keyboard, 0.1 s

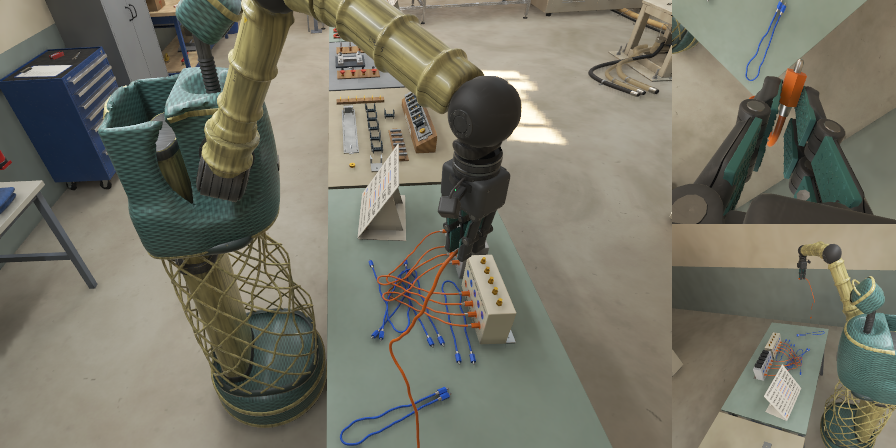R 188 473 501, 6 100 4, 54 0 -84, 14. Base. Camera 1141, -3 65 76, 100 5 0

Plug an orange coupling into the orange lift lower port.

> x14
